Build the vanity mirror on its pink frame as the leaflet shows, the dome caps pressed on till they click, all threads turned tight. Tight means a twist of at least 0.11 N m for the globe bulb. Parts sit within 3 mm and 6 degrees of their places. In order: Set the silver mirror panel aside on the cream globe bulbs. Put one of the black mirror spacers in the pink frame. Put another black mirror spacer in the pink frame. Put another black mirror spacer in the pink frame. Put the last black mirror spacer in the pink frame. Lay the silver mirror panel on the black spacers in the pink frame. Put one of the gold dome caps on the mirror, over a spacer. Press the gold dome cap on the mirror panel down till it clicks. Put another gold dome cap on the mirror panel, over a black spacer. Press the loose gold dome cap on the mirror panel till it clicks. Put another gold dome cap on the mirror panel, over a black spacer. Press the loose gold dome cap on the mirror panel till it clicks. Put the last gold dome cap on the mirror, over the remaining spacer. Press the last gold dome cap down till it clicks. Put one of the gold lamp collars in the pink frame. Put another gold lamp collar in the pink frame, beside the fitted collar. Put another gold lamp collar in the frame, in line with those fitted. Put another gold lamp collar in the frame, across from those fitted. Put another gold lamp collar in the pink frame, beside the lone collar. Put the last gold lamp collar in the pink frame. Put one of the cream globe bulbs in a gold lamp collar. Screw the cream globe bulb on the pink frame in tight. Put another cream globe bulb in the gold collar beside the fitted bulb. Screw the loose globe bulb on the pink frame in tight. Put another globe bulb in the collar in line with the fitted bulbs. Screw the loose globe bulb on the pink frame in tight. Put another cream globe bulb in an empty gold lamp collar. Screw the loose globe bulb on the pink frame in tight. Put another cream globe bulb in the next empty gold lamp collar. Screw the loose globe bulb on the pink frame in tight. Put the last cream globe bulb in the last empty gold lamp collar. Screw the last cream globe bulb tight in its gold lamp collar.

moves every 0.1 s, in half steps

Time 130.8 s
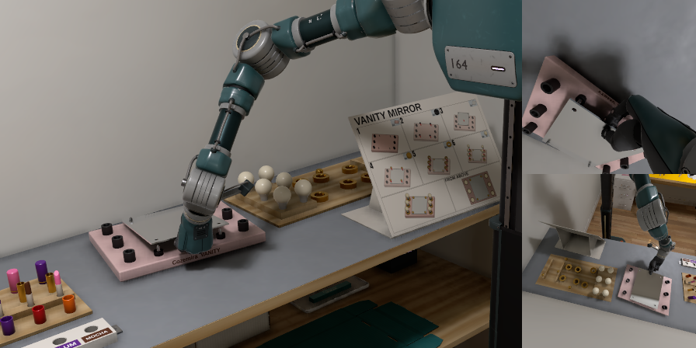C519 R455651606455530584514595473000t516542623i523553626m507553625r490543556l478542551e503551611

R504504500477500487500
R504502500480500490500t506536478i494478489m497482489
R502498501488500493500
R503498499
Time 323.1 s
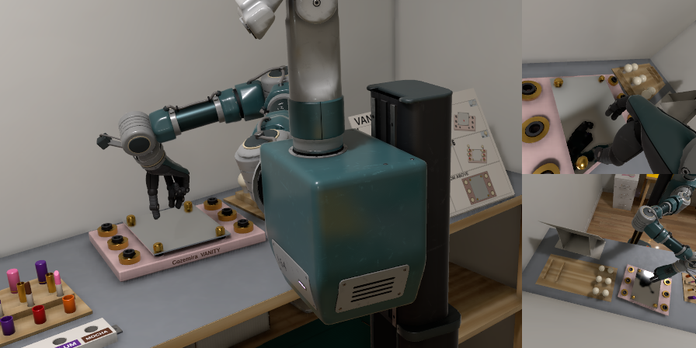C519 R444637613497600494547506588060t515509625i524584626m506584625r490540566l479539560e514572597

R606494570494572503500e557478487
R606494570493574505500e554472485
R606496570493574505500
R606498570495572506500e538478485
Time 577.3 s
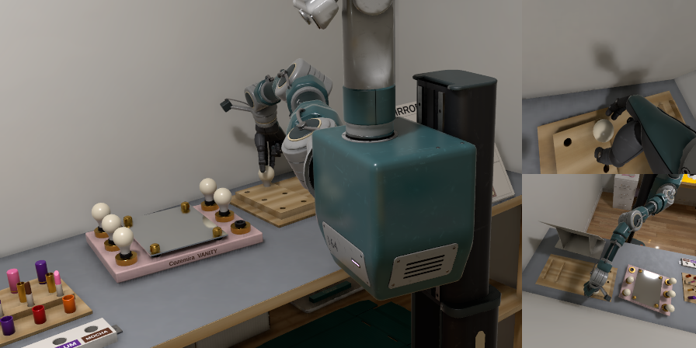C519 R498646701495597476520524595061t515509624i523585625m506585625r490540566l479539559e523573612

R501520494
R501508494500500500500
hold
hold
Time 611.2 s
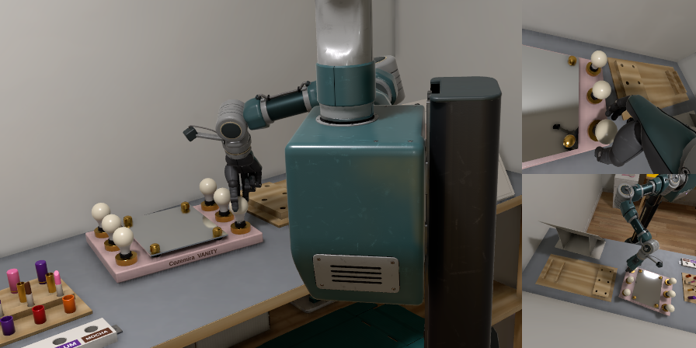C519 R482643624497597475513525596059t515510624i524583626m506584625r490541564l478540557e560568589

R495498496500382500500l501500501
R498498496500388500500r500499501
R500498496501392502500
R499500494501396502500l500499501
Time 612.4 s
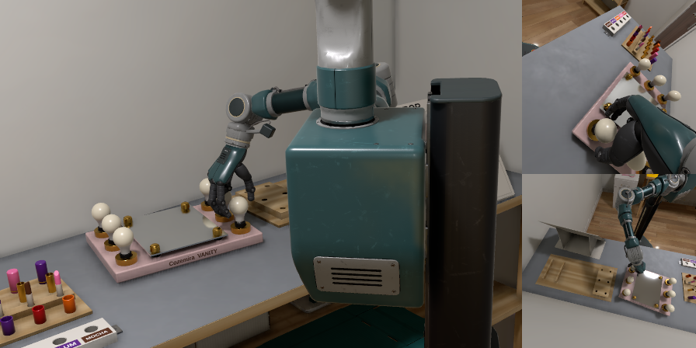C519 R482643624520597516428526436059t515510624i524583626m506584625r490540566l478539560e554572590

R506498494500378500500
R507498496500378500500
R507500496500378500500e448514505
R506500499502378499500e457504505
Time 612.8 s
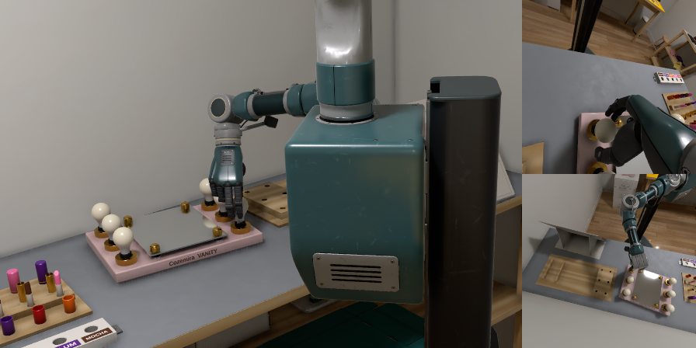C519 R482643624500597525500525403059t515510624i524583626m506584625r490540566l478539560e543575591

R507498501502380499500
R504498500502392499500
R504498500499412498500
R504498498499446498500
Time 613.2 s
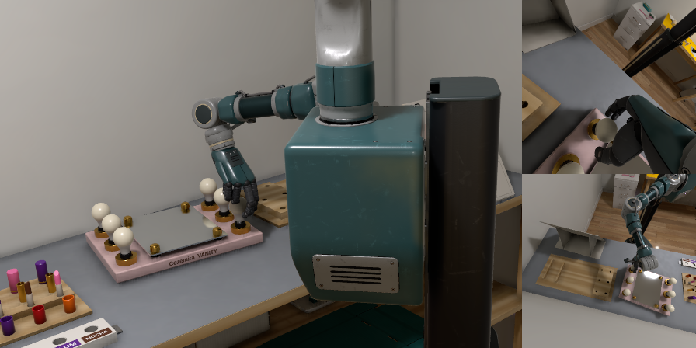C519 R482643624483597519567525430059t515510624i524583626m506584625r490540566l478539560e539575592

R502498499500478500500
hold
hold
hold
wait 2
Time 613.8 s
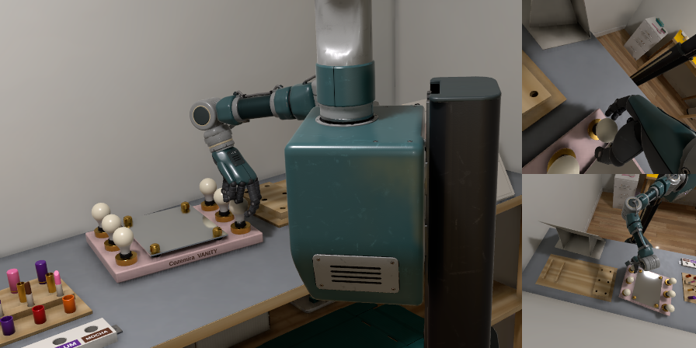C519 R482643625482597517573525436059t515510624i524583626m506584625r490540566l478539560e539575592

R503500496
hold
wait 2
Rt500505500i500495500m501495500
hold
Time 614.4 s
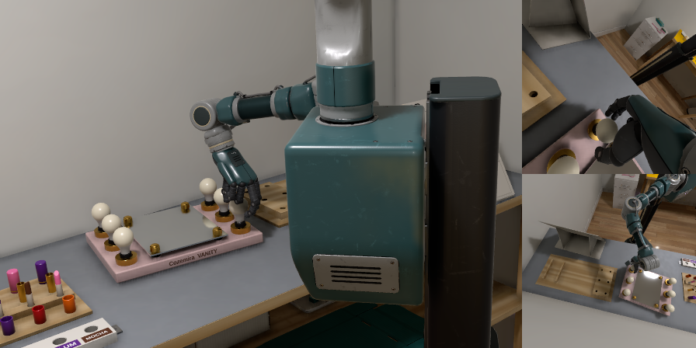C519 R482643624482597517573525436058t515510624i524583626m506584625r490540566l478539560e539575592

Rt500505500i500495500m500495500
Rt500504500i500495500m500495500
Rt500504500i500495500m500495500
Rt500504500i500495500m500495500
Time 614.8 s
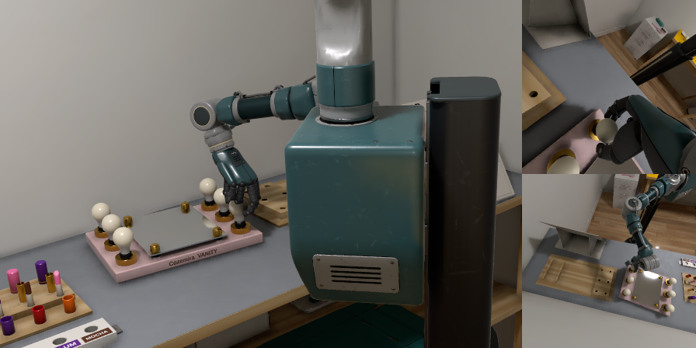C519 R482643624482597517573525436044t515517624i524575626m506576625r490540566l478539560e539575592

Rt500504500i500494500m500495500
Rt500504500i500494500m500499500
Rt500504500i500500499
Rt501506499i499496499m500496499
Rt501513497i499492498m500492497r500500497l501500498
Rt502519496i499488498m499489497
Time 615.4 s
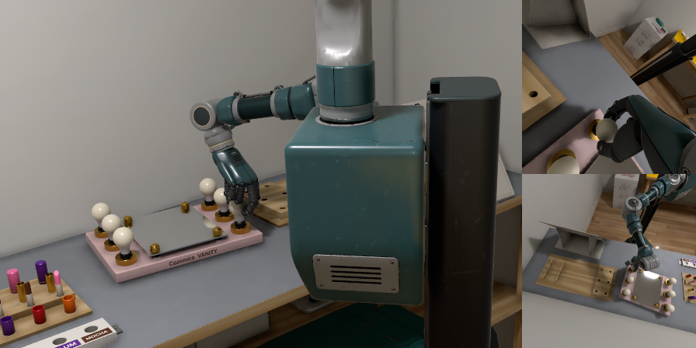C519 R482643624482597517573525436037t515521624i524573625m506574625r490540565l479539559e539575592

R501498497500510500500r500500497l501501497
R500498496500530500500t501519496i499488498m500489497r500500497l501500497
R499498494500560500500l501500497
R499498494500590500500r500500497l500500498
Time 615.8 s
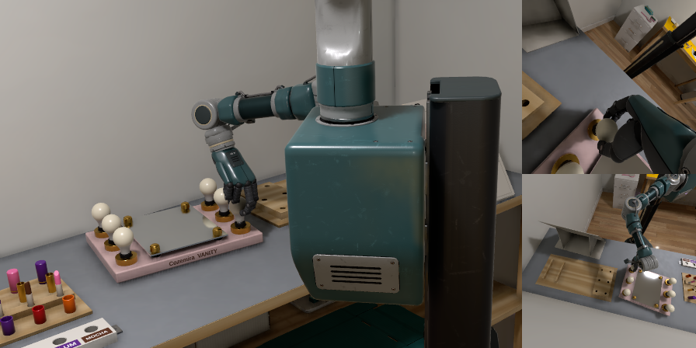C519 R482643624486597520558525423036t515521624i524572626m506572625r490540561l479539555e540576592

R497500495500612500500r500500497l500500498
R496498497501620502500
R496498497501620502500t502519495r500501497l500501498
R496498497501620502500
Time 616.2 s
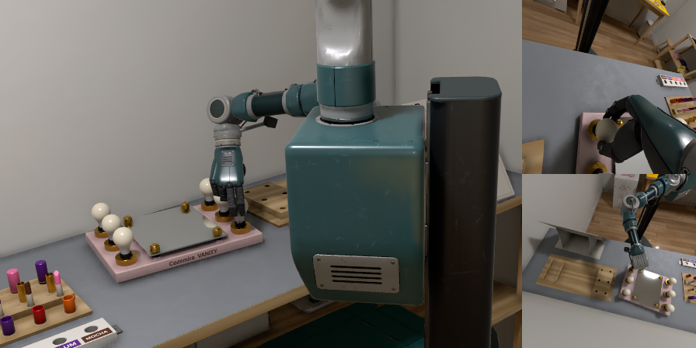C519 R482643624505597525485525404036t515521624i525571626m507572625r490540558l479540553e545575591

R496498500500620500500
R496498502500622500500r500501499l500501499
R496498502501622502500
R499498503501622502500
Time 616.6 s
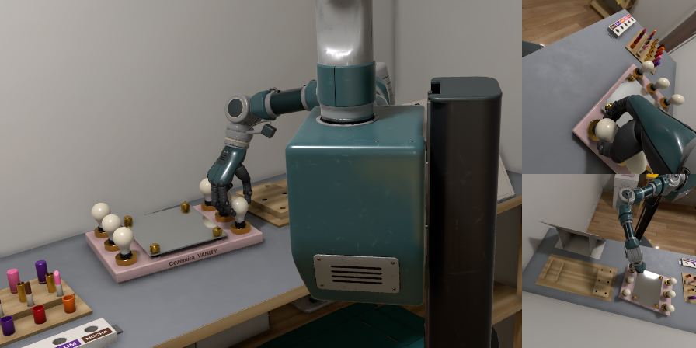C519 R482643624522597513418526448036t515521624i525571626m507572625r490541557l478541552e555571590

R499498503501618502500m499491497r499502499l500501499e545484491
R499498503501612502500
R501498502501608502500
R501498502500604500500
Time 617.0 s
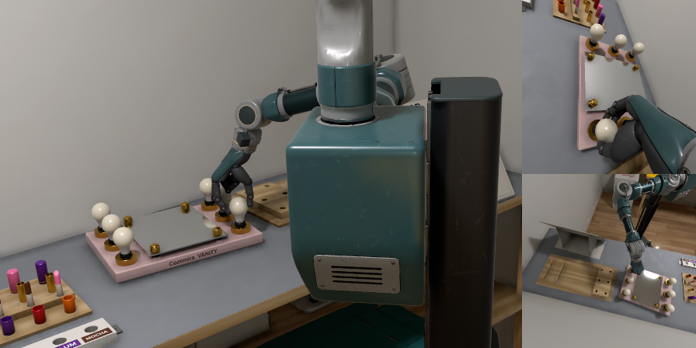C519 R482643624524597494406525522036t515520624i525571626m506572625r490543556l478542551e563567587

R502498504500602500500
R504498503500602500500
R505498502500606500500
R504498500500610500500
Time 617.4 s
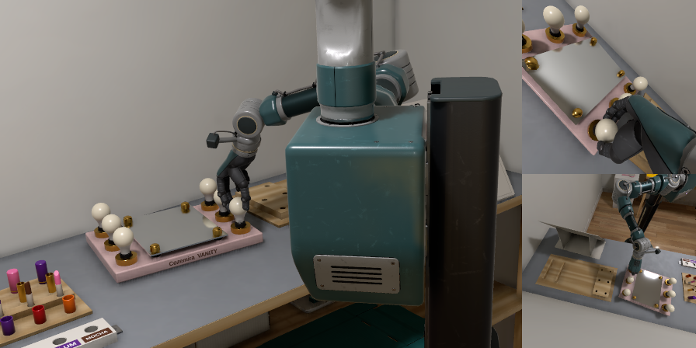C519 R482643624515597479443525578036t515520624i525571626m506572625r490543556l478542551e564566587

R504498500502614499500
R504498500502620499500
R506498499500622500500
R505498497501622502500
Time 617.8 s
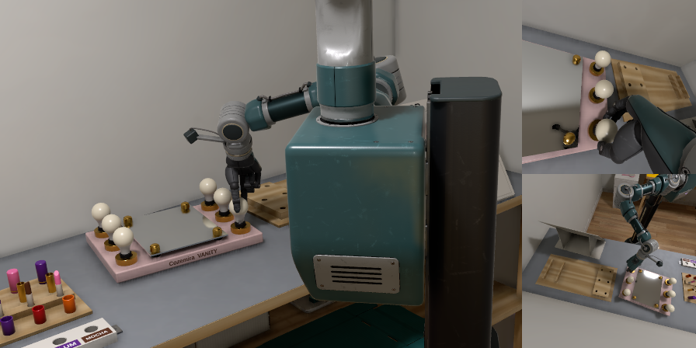C519 R482644624495597476518525595036t514520624i524571626m506571625r490543556l478542551e558569589

R507498496500622500500
R506498494500622500500t504520496i498490497m500492498
R506498494500622500500
R503498494500614500500
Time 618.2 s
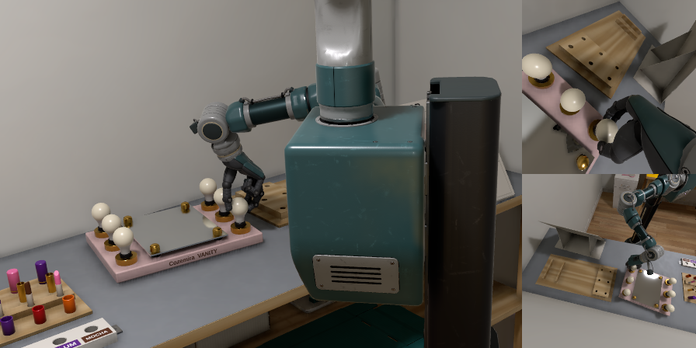C519 R482644624478597489583524550036t514520624i524571625m506572625r490543556l478542551e549574591

R503498494498600501500
R502498495498572501500e471504505
R503498496497538499500
hold
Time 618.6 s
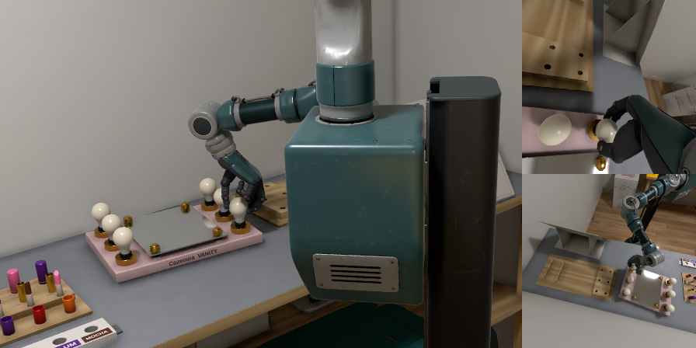C519 R482644624476597500597524503036t515520624i524571625m506572625r490543556l478542551e543576591

hold
Rt502516497i498491498m500493498
R501498497501498502500t501506499i499497499m500497499
Rt500499500i500501500m500501500
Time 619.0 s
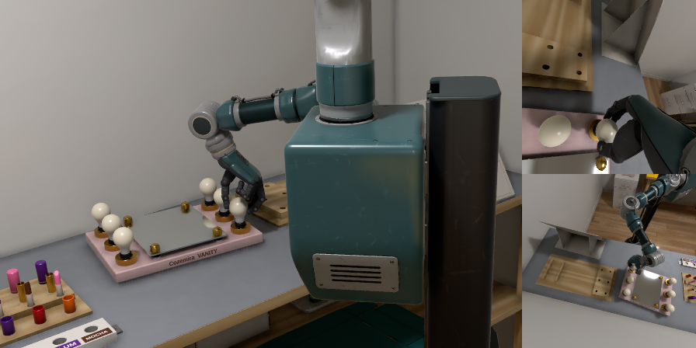C519 R482644624475597500597525502037t515520624i524572625m506572625r490543556l478542551e543576591

R501498497500494500500t500499500m500501500
R502498499499482498500t500498500i500502500m500502500
R502498499500466500500t500498500i500502500m500502500
R500498500500432500500t500495500i500505500m500505500r500500501l500500501
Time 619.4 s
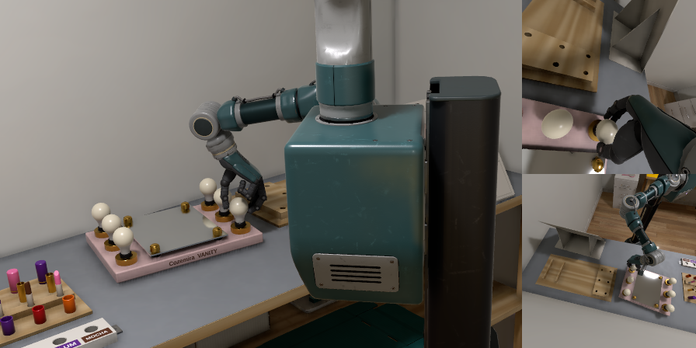C519 R482644625476597497596524514042t515517624i524574625m506574625r490543556l478542551e544575591

R500498500500400500500t500492500i500509500m500510500r500498504l500498504
R498498501500382500500t500494500i500508500m501508500r500499503l500499503
R498498501500378500500r500498506l501499504
R497498499500378500500i500502500
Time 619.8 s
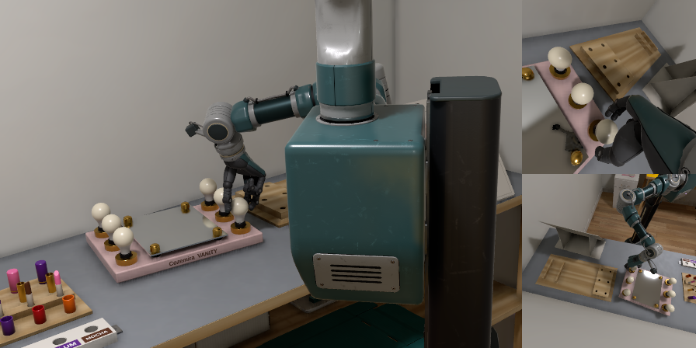C519 R482644624487597479552524582057t515511624i524583625m506583625r490541561l478541555e552572590

R497498499500378500500r500500504l501498504
R496498497500378500500r500500502e549482490
R496498497500378500500r500500502l501499503
R495498496500382500500r500500502
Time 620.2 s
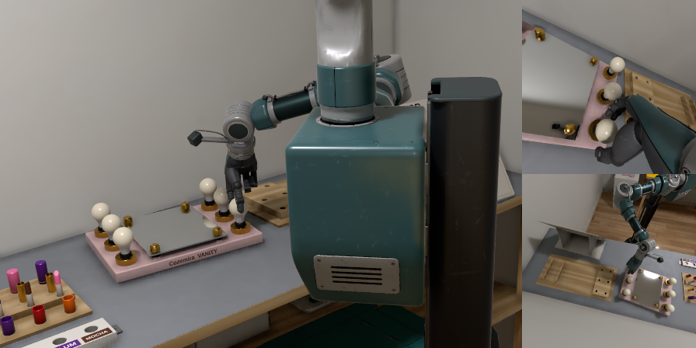C519 R482644624505597475482525595058t515510624i524583625m506583625r490540564l479539558e561568588

R498498496500386500500r500500502
R497498495501392502500
R499498494499396503500
R500498496500398500500
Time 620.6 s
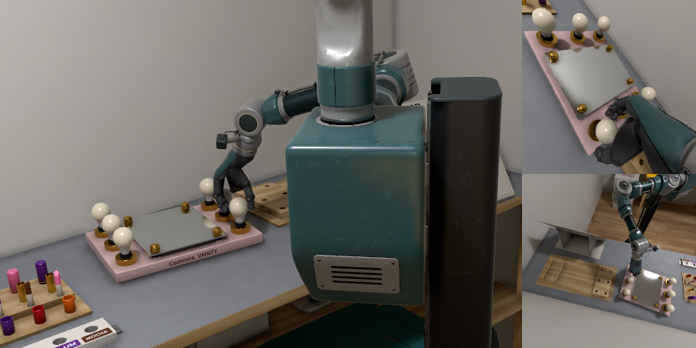C519 R482644624520597485421525556058t515510624i524583625m506583625r490540566l479539559e565566587

R500498496500398500500
R499498494500396500500
R501500493500392500500
R502498492500386500500
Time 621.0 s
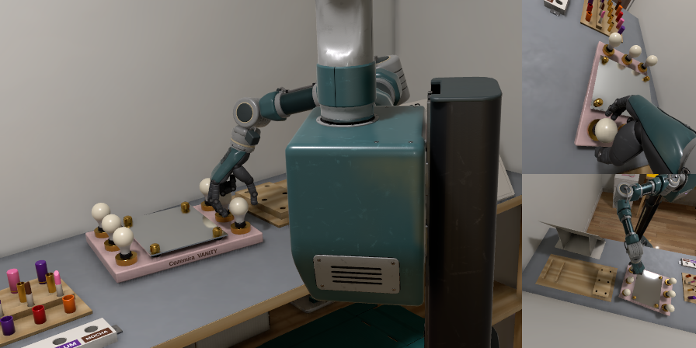C519 R482644624525597505405526481058t515510624i524583625m506583625r490540566l479539559e561568588

R502498492500382500500
R502498492500378500500
R505500493500378500500
R506498494500378500500
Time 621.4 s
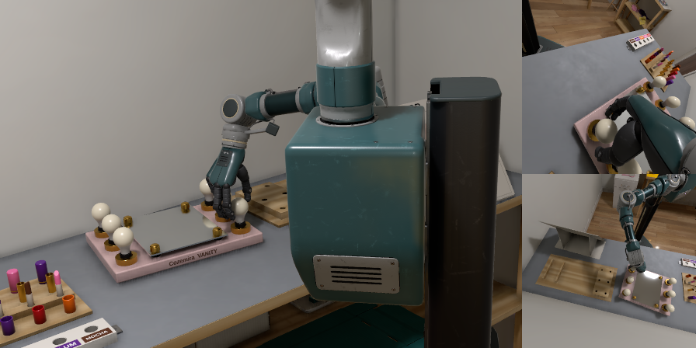C519 R482644624513597522451525417058t515510624i524583625m506583625r490540566l479539559e551573591

R507498496500378500500e445516507
R505498497500376500500e447510506
R506498499502376499500
R506498499502380499500
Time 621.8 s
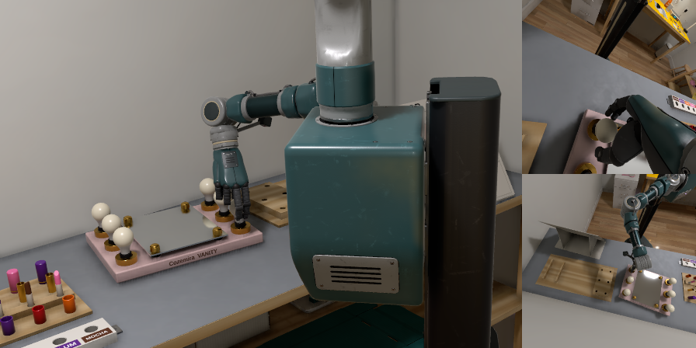C519 R482644624492597524531525409058t515510624i524583625m506583625r490540566l479539559e542575592

R507498501501394497500
R504498500499412498500
R504500498500446500500
R501500497500478500500
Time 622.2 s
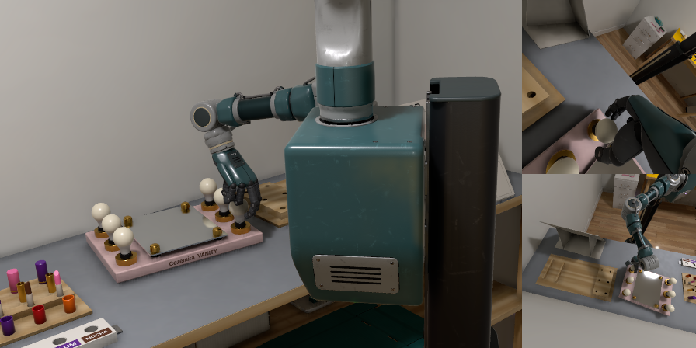C519 R482644624482597517573525436058t515510624i524583625m506583625r490540566l479539559e540576592

hold
hold
hold
Rt500505500i500495500m500495500
hold
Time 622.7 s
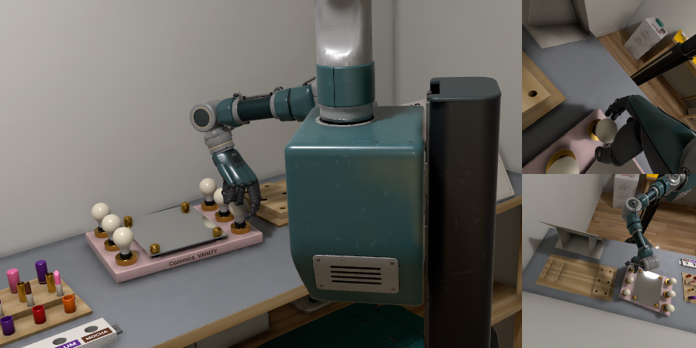C519 R482644624482597517573524436056t515511624i524582625m506583625r490540566l479539559e539576592

Rt500505500i500495500m500495500
Rt500504500i500495500m500495500
Rt500504500i500495500m500495500
Rt500504500i500495500m500495500
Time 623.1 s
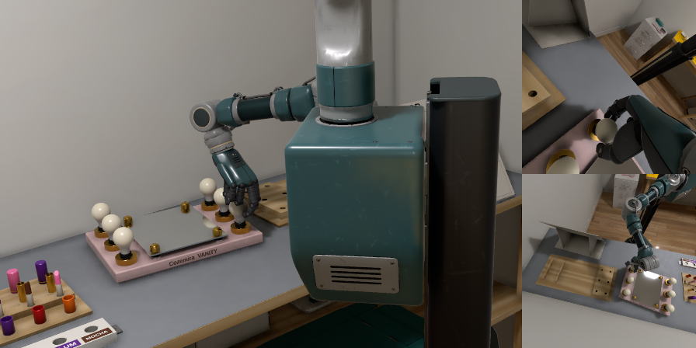C519 R482644624482597517573525436045t515516624i524576625m506576626r490540566l479539559e539576592

Rt500504500i500495500m500495500
Rt500504500i500495500m500499500
Rt500504500i500501500
Rt501507499i499496499m500495498r500500499
Rt501515497i499492498m500490497r500500497l500500498
Rt502520495i499488497m499488496
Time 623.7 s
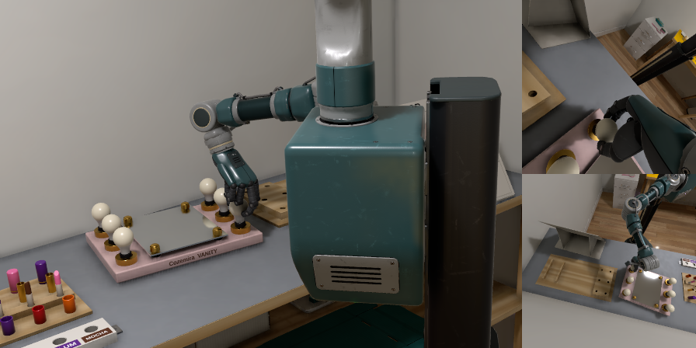C519 R482644624482597517573525436037t515521624i524573625m506573625r490540566l479539559e539576592

R503498496500510500500r500500497l501500497
R503498496500530500500t502521495i499487498m500488497r500500497
R500498496500560500500l501501497
R500498496500590500500t502522494i498487497r500500497
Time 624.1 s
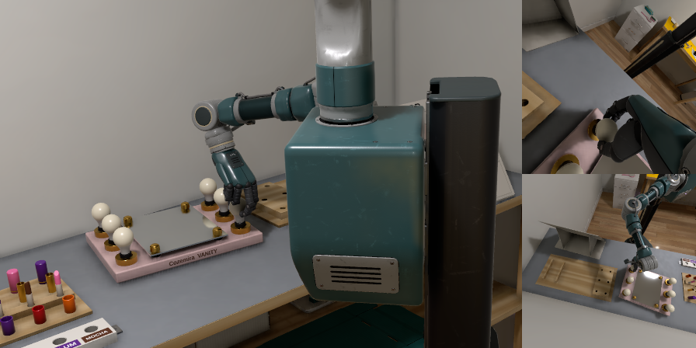C519 R482644624484597519564525427035t514521624i524571625m506572625r490540562l479539556e540576592

R498498496500610500500t503523494m499488496l500500498
R496498497501616502500t503524494r500501497l500500498
R496498497501618502500l500500498
R496498497500618500500
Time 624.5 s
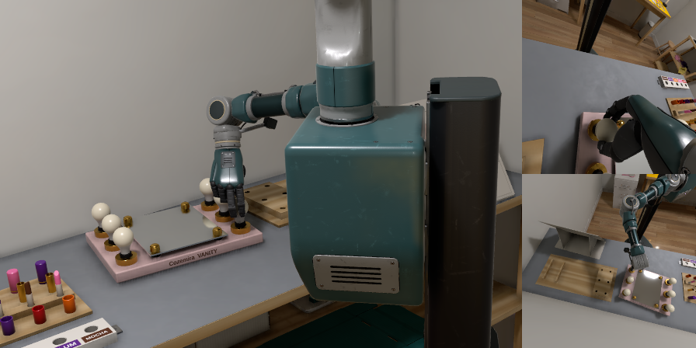C519 R482644624504597525486525404035t514522624i524571625m506571625r490541558l479540553e545575591

R497498499500620500500r500501498l500501499
R498498501501620502500
R498498501501618502500
R499498503501618502500r499501499l500501499
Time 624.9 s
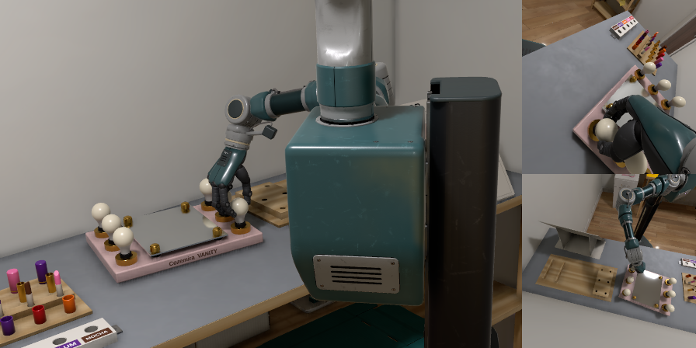C519 R482644624522597514420526446035t515521624i524571625m506571625r490542557l478541552e555571590

R499498503500616500500e543484491
R499498503501610502500
R501498502501606502500
R501498502501602502500
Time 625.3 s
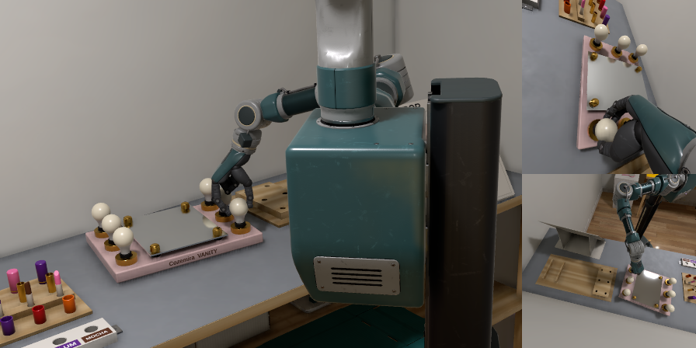C519 R482644624525597496405526517035t515521624i524571625m506571625r489542556l478542551e563567588

R503498501501600502500e514496497
R503498501501600502500
R503498501500604500500
R504498500500608500500
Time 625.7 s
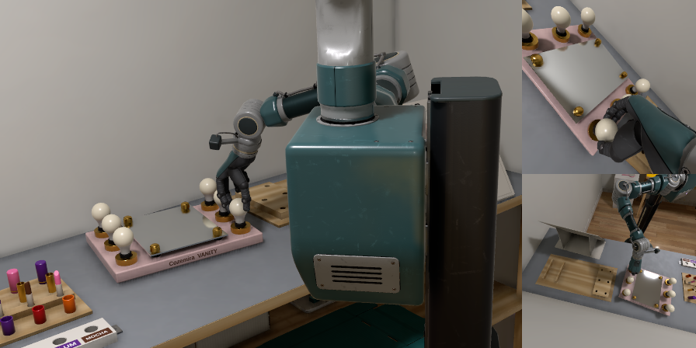C519 R482644624516597481438525575035t515521624i524571625m506571625r489542556l478542551e564567587

R504498500500612500500
R504498500501616502500
R506498499501620502500
R506498499500620500500
